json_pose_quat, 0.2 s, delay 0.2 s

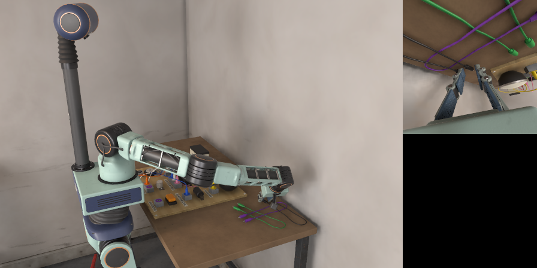R 640 -86 28, 19 67 -71, -96 28 0, 30. Base. Camera -200 -1309 873, 38 86 -35, 91 -41 -1
{"arm": {"position": [0.640, -0.086, 0.028], "rotation": [0.302, -0.556, 0.740, 0.229], "gripper": 0.030}, "base": [0.000, 0.000, 0.000]}

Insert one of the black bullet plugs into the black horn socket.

{"arm": {"position": [0.641, -0.087, 0.022], "rotation": [0.301, -0.557, 0.740, 0.225]}}
